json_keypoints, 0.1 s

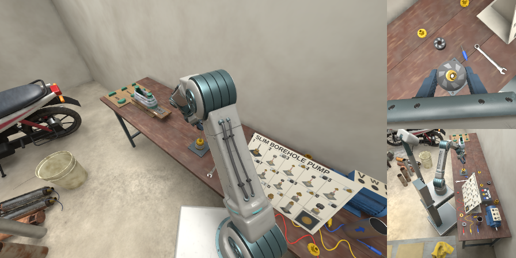R 578 149 220, 14 -50 -85, -96 -27 0, 51. Base. Camera 3 156 793, 68 4 -73, 6 -100 0
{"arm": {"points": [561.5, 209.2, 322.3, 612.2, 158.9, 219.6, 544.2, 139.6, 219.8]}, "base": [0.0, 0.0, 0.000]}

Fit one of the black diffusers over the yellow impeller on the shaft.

{"arm": {"points": [561.6, 209.2, 310.3, 607.6, 157.8, 207.5, 549.0, 141.0, 207.7]}, "base": [0.0, 0.0, -0.001]}
